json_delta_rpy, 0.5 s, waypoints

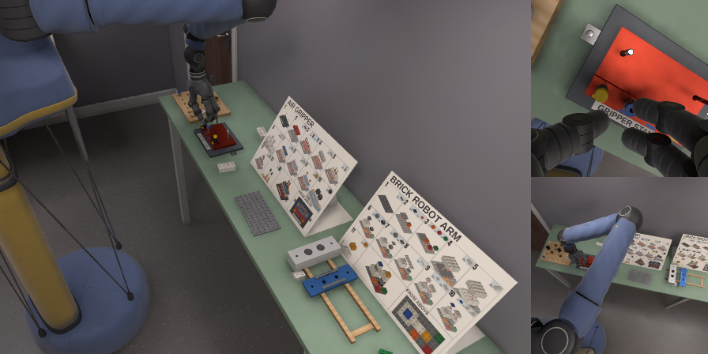R 614 -185 102, 4 -6 -100, 18 -98 7, 16, tips 0 -21 176, 15 22 178, -15 13 176. Base. Camera -208 -1364 1004, 54 54 -65, 73 -69 4

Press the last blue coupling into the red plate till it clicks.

{"arm": {"position": {"x": 54.7, "y": 183.1, "z": 13.6}, "rotation": {"roll": 2.7, "pitch": 0.5, "yaw": -34.6}, "grip": 0.12, "thumb": {"thumb_x": 0.0, "thumb_y": -1.2, "thumb_z": 0.9}, "index": {"index_x": 0.0, "index_y": -1.5, "index_z": 0.3}, "middle": {"middle_x": 0.0, "middle_y": 6.6, "middle_z": 2.5}}, "base": {"forward": -0.1, "left": -0.1, "turn_left": 0.0}}
